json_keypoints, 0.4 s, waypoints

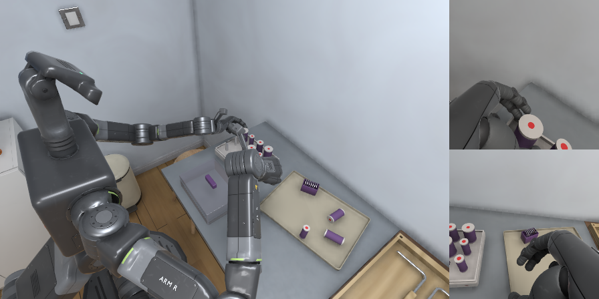R 499 -260 221, 12 41 -90, 93 -36 -4, 37, tips 15 21 124, 24 73 125, 6 74 125, -10 40 66, -21 39 60. L 684 33 88, 59 -53 -60, -67 -75 1, 44, tips 15 -17 124, 24 -76 125, 6 -77 125, -10 -40 61, -21 -39 55. Base. Camera 118 -588 823, 42 56 -71, 80 -59 0
{"right": {"points": [485.2, -310.0, 329.4, 472.4, -250.1, 222.3, 526.0, -270.6, 219.8], "thumb": [14.8, 20.8, 124.5], "index": [23.6, 72.8, 125.2], "middle": [6.1, 73.5, 125.5], "ring": [-9.8, 40.1, 66.0], "little": [-20.9, 38.7, 59.6]}, "left": {"points": [612.9, 97.4, 160.1, 662.3, 9.2, 88.0, 705.2, 57.2, 87.3], "thumb": [14.5, -16.9, 124.5], "index": [24.0, -76.1, 125.4], "middle": [5.9, -76.6, 125.3], "ring": [-10.2, -40.4, 61.3], "little": [-21.4, -39.1, 55.4]}, "base": [0.0, 0.0, 0.000]}

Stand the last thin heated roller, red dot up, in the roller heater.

{"right": {"points": [486.2, -313.2, 329.0, 474.8, -253.5, 221.9, 526.2, -273.6, 219.4], "thumb": [14.8, 23.8, 123.5], "index": [23.6, 72.2, 125.1], "middle": [6.1, 71.5, 124.5], "ring": [-9.9, 40.2, 65.9], "little": [-20.7, 38.6, 59.7]}, "left": {"points": [612.9, 96.9, 164.1, 662.3, 8.6, 91.9, 705.3, 56.9, 91.3], "thumb": [14.6, -16.6, 124.5], "middle": [5.9, -76.7, 125.2], "ring": [-10.1, -40.3, 66.1], "little": [-20.7, -39.1, 58.9]}, "base": [-0.1, -0.1, 0.000]}
